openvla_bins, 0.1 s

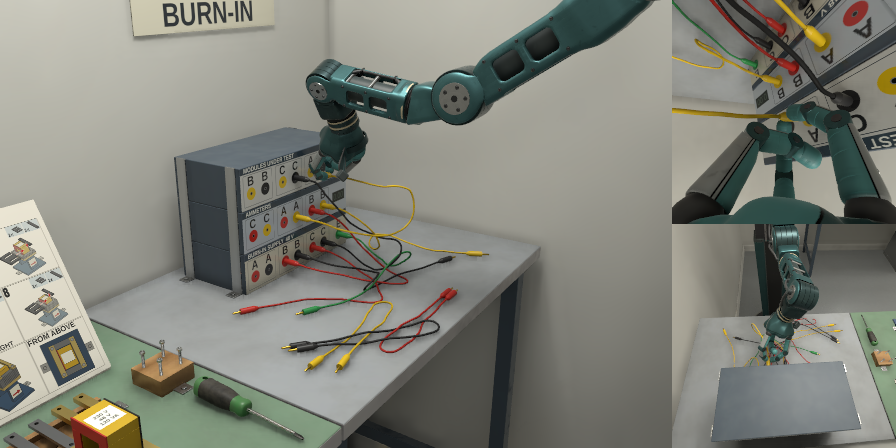R -14 -107 1434, -24 51 82, -82 -56 11, 19, tips 0 30 106, 11 6 150, -10 6 150. Base. Camera 1441, -1 -94 -34

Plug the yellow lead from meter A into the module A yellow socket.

128 128 128 128 128 128 33 128 128 128 128 128 128 128 128 128 128 128 128
